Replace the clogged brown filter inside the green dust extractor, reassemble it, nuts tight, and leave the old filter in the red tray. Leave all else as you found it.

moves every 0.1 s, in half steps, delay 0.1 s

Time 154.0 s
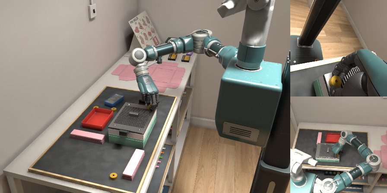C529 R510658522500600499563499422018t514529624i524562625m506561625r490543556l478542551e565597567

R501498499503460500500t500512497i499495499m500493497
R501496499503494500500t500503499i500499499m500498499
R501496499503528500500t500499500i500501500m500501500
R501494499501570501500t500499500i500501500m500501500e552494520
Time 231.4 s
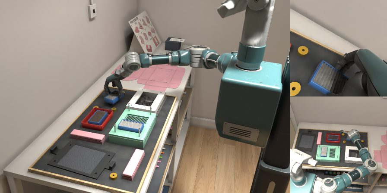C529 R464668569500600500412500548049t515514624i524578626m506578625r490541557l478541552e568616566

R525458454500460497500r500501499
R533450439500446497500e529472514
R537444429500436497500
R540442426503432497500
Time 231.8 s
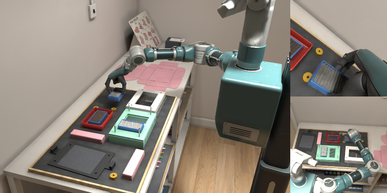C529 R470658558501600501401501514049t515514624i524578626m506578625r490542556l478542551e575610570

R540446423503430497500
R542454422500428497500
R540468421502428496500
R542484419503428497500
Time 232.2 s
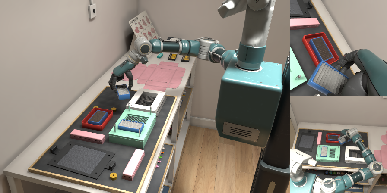C529 R479647542502600504407503462044t515518624i523576625m506577625r490542556l478542551e577608570

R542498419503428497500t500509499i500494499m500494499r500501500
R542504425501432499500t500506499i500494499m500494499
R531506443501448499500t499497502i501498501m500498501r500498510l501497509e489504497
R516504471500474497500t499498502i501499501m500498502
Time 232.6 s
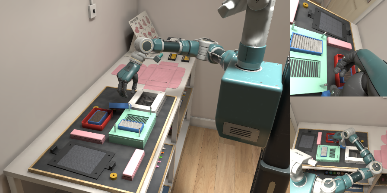C529 R487647526500600507438505422022t516531622i523567624m506568623r490543556l478541551e575609570

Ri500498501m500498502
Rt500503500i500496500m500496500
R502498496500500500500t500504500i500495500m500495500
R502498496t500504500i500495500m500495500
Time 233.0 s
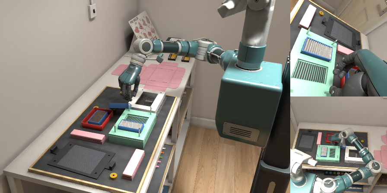C529 R488647524500600507443506418021t515529624i524565625m506566625r490540566l479539560e574609570

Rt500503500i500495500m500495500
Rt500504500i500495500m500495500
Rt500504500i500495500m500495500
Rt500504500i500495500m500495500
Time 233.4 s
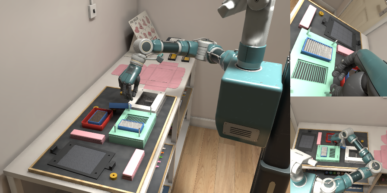C529 R488647524500600507443506418012t515533624i524560625m506560625r490540566l479539560e574609570

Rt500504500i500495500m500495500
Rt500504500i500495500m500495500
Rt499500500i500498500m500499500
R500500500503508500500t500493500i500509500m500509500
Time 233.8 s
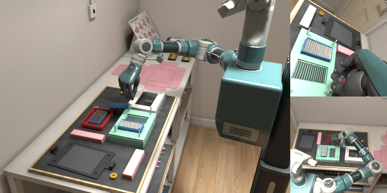C529 R488647524500600507443506418001t515538624i524554626m506554626r490540566l479539560e574609570

R497500503504518499500t500486500i500516500m500516500
R494500508506530497500t500483500i500518500m500519500
R491502511507542493500t500482500i500519500m500518500
R488504514509556492500t500482500i500519500m500518500
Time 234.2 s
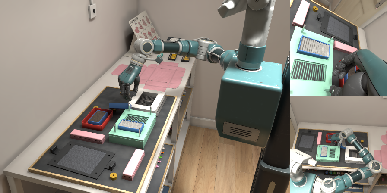C529 R487647526503599510430509429032t515524624i524569626m506571626r490540566l479539560e575608570

R484504518510568490500t500485500i500515500m500514500
R484502521509574486500
R484504521508574485500e468482492
R482502522505574485500
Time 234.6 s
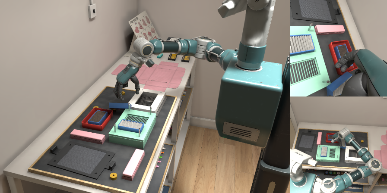C529 R485648530516598511408519466064t515507625i524586626m506587626r490540566l479539560e572606569

R482502525503576486500
R482504525502576484500
R485504525499574484500
R487504526496574484500
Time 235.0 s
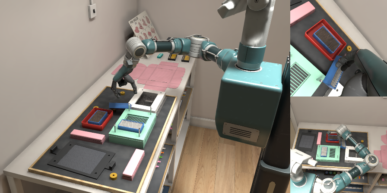C529 R481649536533594497409532527066t515506624i524587626m506587626r490540566l479539560e561603565

R487504526495574486500
R487504526490574487500e469498485
R488504525489574488500e478496488
R489506527490574490500
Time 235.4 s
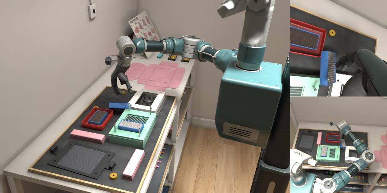C529 R478650541534590471441544568066t515506624i524587626m506587626r490540566l479539560e555603562

R492510527489574491500
R492516527485574492500
R491520525485574495500
R492530521487564498500
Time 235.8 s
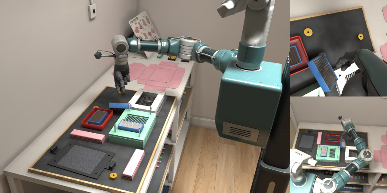C529 R475653547516583447488555583066t515506624i524587626m506587626r490540566l479539560e553606561

R497540517490550498500
R500542508494530500500
R500538500499512501500e503512500
R500526497
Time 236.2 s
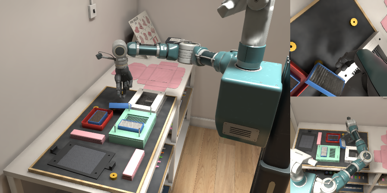C529 R473660550500580440514560579066t515506624i524587626m506587626r490540566l479539560e554610561

hold
R501500499
hold
Rt500502500m500499500
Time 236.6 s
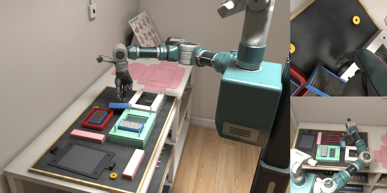C529 R473664550499580440515560579066t515506624i524587626m506587626r490540566l479539560e554611561

R504502493501500501500t500504500i500499500m500498500
R506508486503500506500t500501500i500501500m500499500
R506514480i500499500
R503518480t500501500m500499500
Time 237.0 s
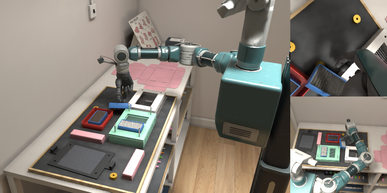C529 R474665548497580440514559579063t515508624i524587626m506586626r490540566l479539560e555611562

R500518483t500503500i499500500
R500516486t500501500
Ri500499500
R502502496
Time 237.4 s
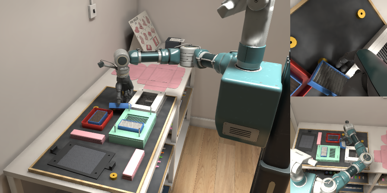C529 R474669545497580440514559579062t515509624i523587626m506585626r490540566l479539560e555614561

Rt500501500i501500500m500499500
Rt500505500i500496500m500495500
hold
Rt500504500m500495500
Rt500504500i500495500m500495500
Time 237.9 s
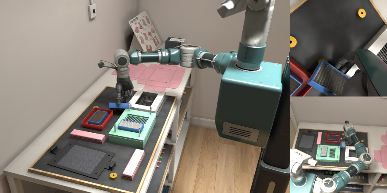C529 R474669545497580440513559579053t515513625i524582626m506580626r490540566l479539560e556614561

Rt500499500m500498500
Ri500495500m500500499
Rt500502500i500499500m500498500
Rt500508499i500498499m500496499r500500499l500501499
Rt501514499i500496499m500494499r500500497l501500497
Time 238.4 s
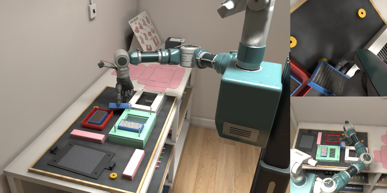C529 R474669545497580440513559579052t515512625i524579626m506579626r490540566l479539560e556614561

Rt501514498i499494499m500493498
R500494497t501514498m500492498r500500497l501500497
R500488497i499493499r500500497l501500497
R502480496
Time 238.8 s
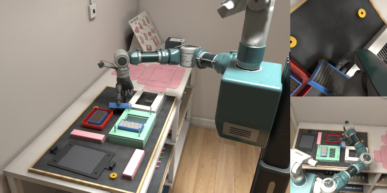C529 R474669545497580440514559579049t516514624i523579625m506579625r490540563l479539557e555614561

R503474497r500500497l500500498
R501468499
R500464497i500494500r500501497l500501498
R500474497
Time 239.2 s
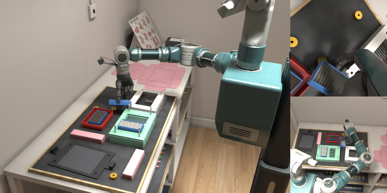C529 R474663545496580440513559579049t516514624i523579625m506578625r490540559l479539554e555611562

hold
Rt500514498r500501498l500501499
hold
hold
R503494494503492500500r499501499l500501499
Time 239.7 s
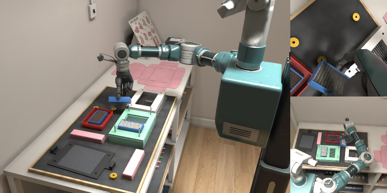C529 R474661545497580440514559579049t515514624i524579625m506578625r490542557l479541552e555611562

R505488490506482500500
R505478485506472500500
R506472480508460500500
R509468475511446500500
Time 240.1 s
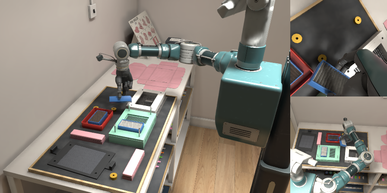C529 R475658544506582444500557582049t515514624i524579625m506578625r490542556l478542551e554609562

R511464471513434502500e499474501
R512466469513428505500e504476504
R514474468511428506500e508484506
R515480466510428507500e513490507
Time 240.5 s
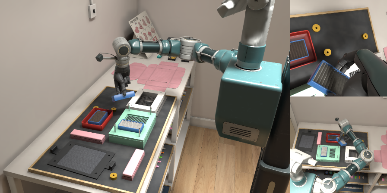C529 R478651538528587461458548577049t515514624i524579625m506578625r490542556l478542551e555604562

R515480466510428510500
R516484468510428510500
R518486467508428512500
R518488467505428511500
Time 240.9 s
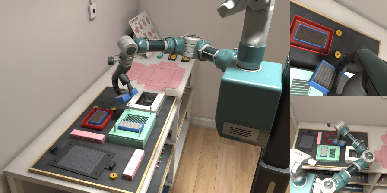C529 R481648533537592486420539546049t515514624i524579625m506578625r490542556l478542551e559603564

R519494468504428513500
R519498468501428513500e532504514
R519500468498428513500e536502515
R521500469497428514500
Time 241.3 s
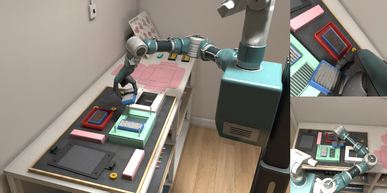C529 R485647528531595505405531504049t515514624i524579625m506578625r490542556l478542551e563603566

R522500471495428513500
R522502471494426511500
R521504472493426513500
R519506474491432511500
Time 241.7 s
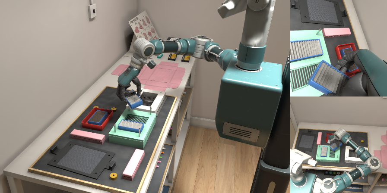C529 R489647521513598515418519446049t515514624i524579626m506578625r490542556l478542551e571607569

R518508475491436508500
R516516479491442505500
R513522482491450505500
R512528483493458504500
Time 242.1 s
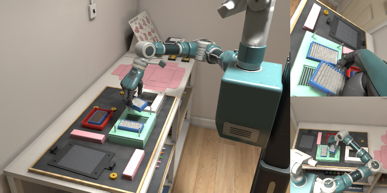C529 R492650516500599512450510414049t515514624i524579626m506578625r490542556l478542551e573611569

R510530485494466503500e496516496
R507530490496476501500e497510497
R503528494497486500500
R503522497500494500500
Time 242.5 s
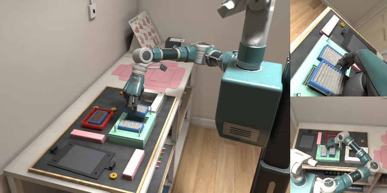C529 R493656514496600508470506405049t515514624i524579626m506578625r490542556l478542551e572613568

R503514497
R503506497
R500500497500500500500
hold
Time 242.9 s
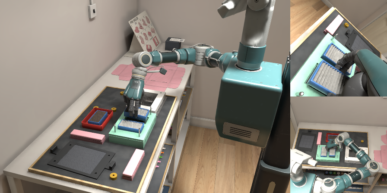C529 R494660514496600507472506404049t515514624i524579626m506578625r490542556l478542551e572615568

hold
R501504499499500499500
R500508500497498500500
R499510499
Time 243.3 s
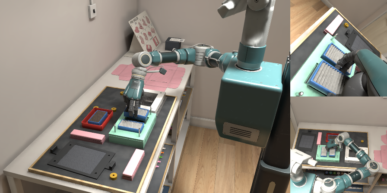C529 R494660514497600507473506404049t515514624i524579626m506578625r490542556l478542551e572615568

R500512497500500500500
R502512496
R502508496
R503504494499500499500
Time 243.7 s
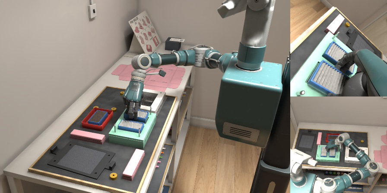C529 R493663514497600506473505404049t515514624i524579626m506578625r490542556l478542551e572617568

R506504492497500497500
R503504494494500497500
R500506500490500495500
R498508504490500495500
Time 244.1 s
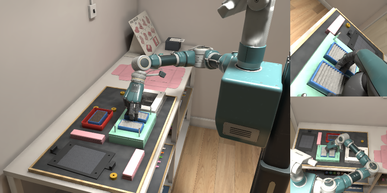C529 R494664513499600502473502404049t515514624i524579626m506578625r490542556l478542551e572618567

R497508503492500497500
R499504499494500497500
hold
hold
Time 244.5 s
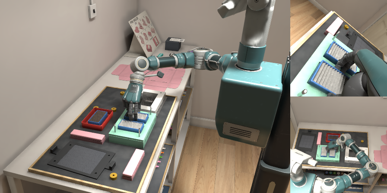C529 R493666514501600497473497404049t515514624i524579626m506578625r490542556l478542551e572619567

Rt501510499i499495499m500494499
Rt500503500i500498500m500498500
Rt500499500i500501500m500501500
Rt500499500i500502500
Rt500499500i500502500m500502500
Rt500498500i500503500m500503500
Rt500497500m500503500
Rt500498500i500502500m500504500
